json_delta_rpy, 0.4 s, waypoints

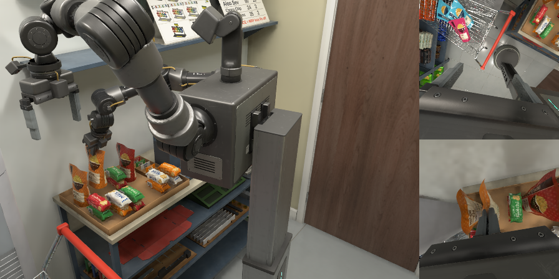R 693 2 1082, 46 -8 -88, -16 -99 1, 2. L 297 448 1474, 0 0 -100, 0 -100 0, 110. Base. Camera -387 957 1822, 42 -79 -45, -88 -47 0

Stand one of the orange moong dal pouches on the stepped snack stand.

{"right": {"position": {"x": -68.3, "y": -83.4, "z": 112.2}, "rotation": {"roll": -5.3, "pitch": 1.3, "yaw": 19.8}, "grip": 0.00}, "left": {"position": {"x": -0.7, "y": -0.6, "z": 0.4}}}
